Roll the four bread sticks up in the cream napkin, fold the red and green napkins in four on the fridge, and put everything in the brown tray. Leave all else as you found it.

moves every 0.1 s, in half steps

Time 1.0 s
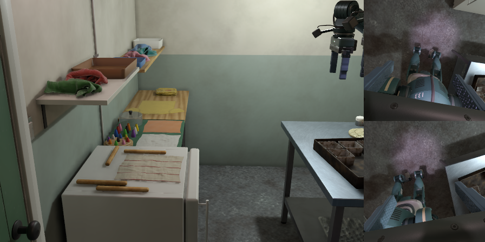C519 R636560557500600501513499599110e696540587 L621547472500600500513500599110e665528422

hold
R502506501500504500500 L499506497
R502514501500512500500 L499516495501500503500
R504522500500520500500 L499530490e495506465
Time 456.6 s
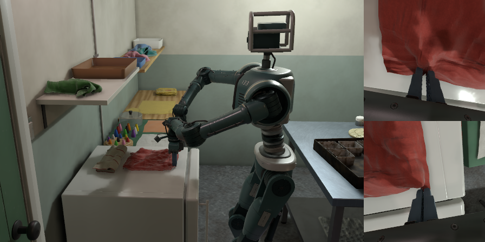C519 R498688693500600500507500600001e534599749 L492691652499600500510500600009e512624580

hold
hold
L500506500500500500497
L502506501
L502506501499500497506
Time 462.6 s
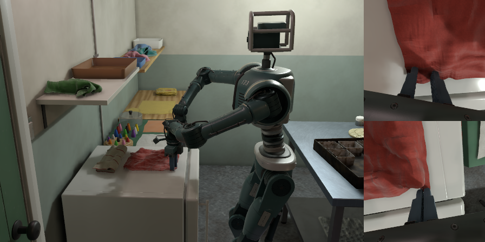C519 R498688693500600500507500600001e534599748 L490691642500600500537500593024e512622571

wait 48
L500506500500500500496
hold
hold
hold
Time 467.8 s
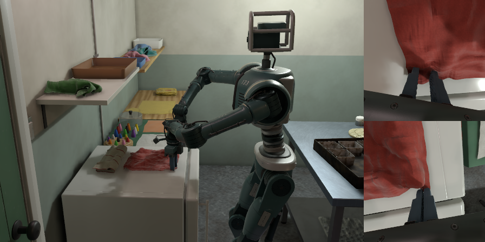C519 R498688693500600500507500600001e534598748 L490691642500600500537500593020e512622571

L500506500500500500497
hold
hold
hold
L500506500500500500497
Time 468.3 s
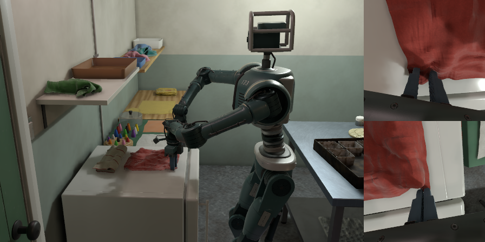C519 R498688693500600500507500600001e534598748 L490691642500600500537500593018e512622571

hold
hold
hold
L502508501500498500496
hold
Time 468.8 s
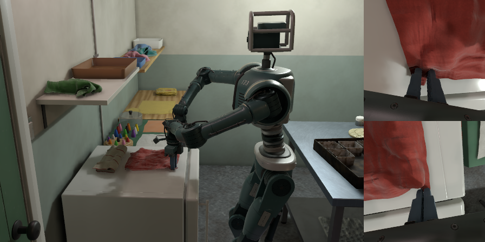C519 R498688693500600500507500600001e534598748 L490691642499600500537500593011e512622571

hold
hold
L500508500501500498497
hold
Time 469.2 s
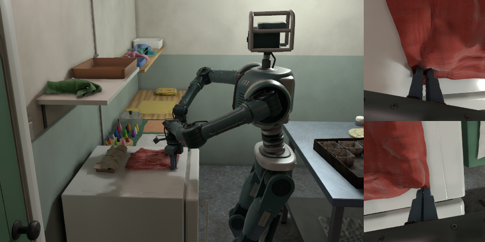C519 R498688693500600500507500600001e534598748 L491691642500600501537499593007e512622571

hold
hold
L500508500498500499497
hold
L502508501500500500506
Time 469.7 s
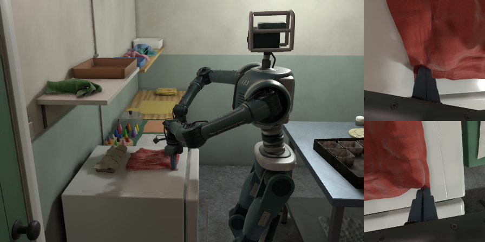C519 R498688693500600500507500600001e534598748 L490691642500600500537500593000e512622572

hold
hold
hold
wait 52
L500500500500498500500
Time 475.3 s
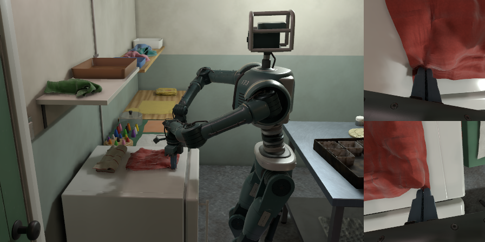C519 R498688693500600500507500600001e534598748 L491691643500600500537500593002e512622571

R497500501 L500490500500496500500
R497498501 L496476502500494500495
R497492498 L494466503498492499500
R492486498499500497500 L490466501499494497500
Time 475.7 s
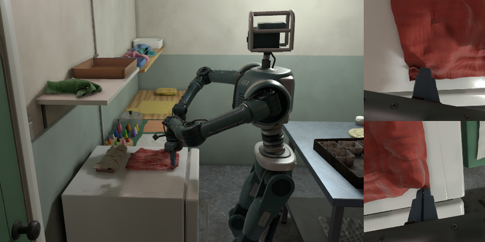C519 R497687693500600500507500600001e534598748 L490686643500600500533500594000e511620572

R485478498500502496500 L487468499499494495500
R478470501501502494500 L482470499499492495500
R476466502500502493500 L479472500499492495500
R476468502 L477472500500492496500
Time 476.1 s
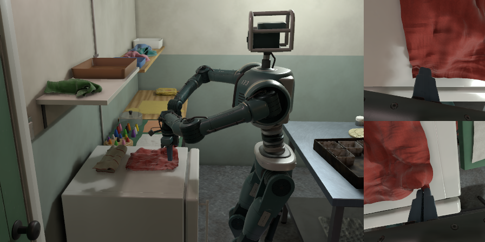C519 R493680693505600499508500600001e532596747 L486679643504600499528500596000e510617573

R475470499500502496500 L477472500499494497500
R475472499 L478474501498496499500
R475474499e490484489 L477472500500496500500
R474474501501500498500 L473472498500494500500
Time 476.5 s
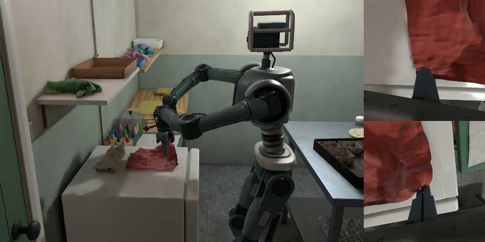C519 R487674693507600499509500600001e531593745 L481673643505600499524500597000e509614575

R472474500499500497500 L472476500500494500500
R472478500499500497500 L472480500500494500500
R472482500 L471480502
R470484499501500498500 L469482501501496503500
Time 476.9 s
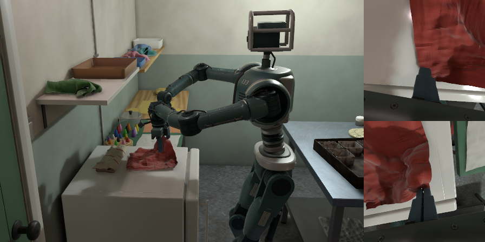C519 R481669692508600499508500600001e528592742 L475669643505600499521500598000e508611577

R468484500 L468484500503494506500
R465486500 L465486500503494506500
R464486502501500503500 L463486499503496506500
R464488502 L462488501505496507500e495486504
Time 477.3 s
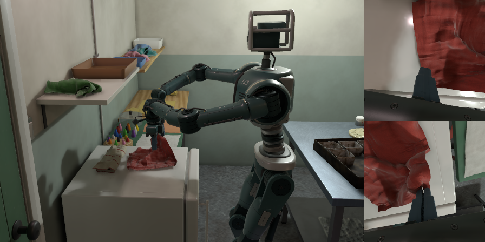C519 R474666693508600500508500600001e526592738 L467666643501600502517498599000e508609578

R463490499e489498480 L462490501504494509500
R463494499e488496477 L465492500502494508500
R462496501501500503500 L465496500503496506500
R462502501500500504500 L463502499505496507500
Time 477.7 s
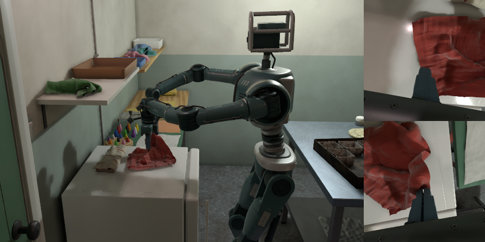C519 R466665693507600500508500600001e523592733 L459664643495600504513496599000e507607580

R462506501500500507500 L462506501504496509500
R463510499500500507500 L462510501503498511500
R463514499500500507500 L464514502505498512500
R463518499500500507500 L463518499505496512500
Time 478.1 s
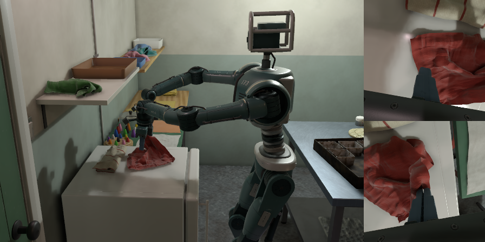C519 R458667693502600500508500600001e521594729 L451667643487599507512494599000e507608582

R465518500500500507500 L465518500503496511500
R467520501500502507500 L467518501503498511500
R468520502501502510500 L470520503504498509500
R471522502501500510500 L469524501504498509500
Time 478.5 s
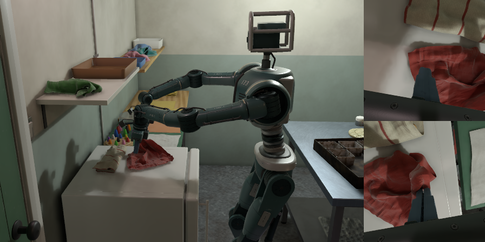C519 R451672693496600500509500600001e519598724 L444671644480598509510493599000e508610584

R472524500501500510500 L472524500503498511500
R472526500501500510500 L474526501501500510500
R476528502500500507500 L476528502502500508500
R481524501500500507500 L480524502502500508500
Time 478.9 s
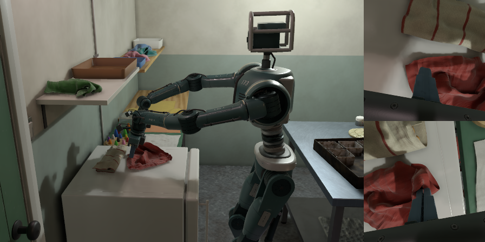C519 R446677694490600501508500600001e518602720 L439677644474596511510491599000e509613587

R487516499 L487516499
R494508499501500503500 L495508501501500503500
hold
L500500500
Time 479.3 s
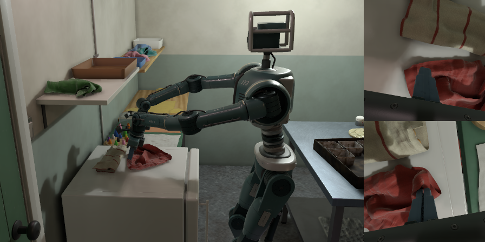C519 R444679693488599501508500600001e518603719 L438678644472595511510491599000e509614588

hold
hold
hold
L513486498499500497510
L528472496498498496500
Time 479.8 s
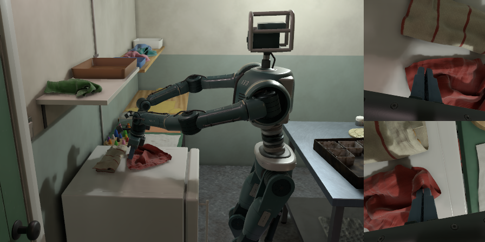C519 R444679694488599501508500600001e518603719 L439676644473596511510492599007e509614587

L545458494497498494500e493476457
R500500500 L555452493496500491506
L563450491496500491500
L565458492496498491505
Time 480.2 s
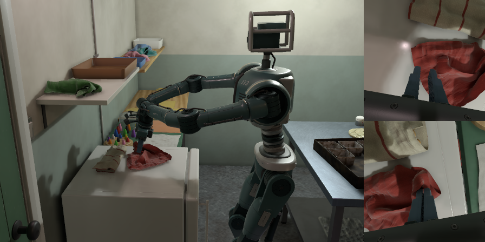C519 R444679694488599501508500600001e518603719 L452666642478597508509494599020e508609577

L570464492496498491500
L570470492496498491505
L573474490494498490500e501482470
Re500494500 L576476489494500490505
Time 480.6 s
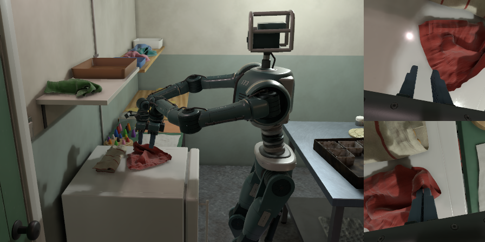C519 R444679693488599501508500600001e518603719 L467660640484599504507497600030e508606570

L579480491496500491500
L577484492495498493500
L565490492495498493500
L542494495
